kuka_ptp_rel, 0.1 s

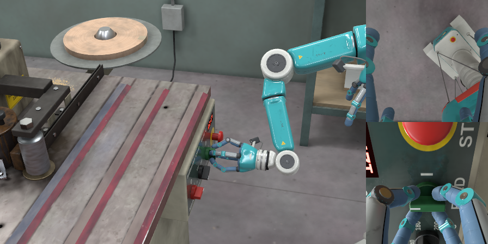R joints 77 49 -103 94 -1 -108 -3, 596 -392 655, 71 -71 -1, 50 50 -71, 24, tips 0 -20 123, 17 0 123, 0 18 124, -18 0 124. L joints 133 33 -77 80 -57 98 -11, 419 -7 962, 0 0 -100, 0 -100 0, 126, tips 0 73 123, 73 0 123, 0 -73 123, -73 0 123. Torso joints 200. Camera 1239 634 1641, -38 -72 -58, -87 50 -5

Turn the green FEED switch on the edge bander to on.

R: PTP_REL {A1 -1.13, A2 0.18, A3 1.57, A4 -0.05, A5 -1.35, A6 0.01, A7 4.91}
R: GRIP(18.5)
R: SET_thumb({thumb_x 0.0, thumb_y 2.2, thumb_z -0.8})
R: SET_index({index_x -1.3, index_y 0.0, index_z 0.1})
R: SET_middle({middle_x 0.0, middle_y 3.1, middle_z 0.2})
R: SET_ring({ring_x -3.1, ring_y 0.0, ring_z 0.2})
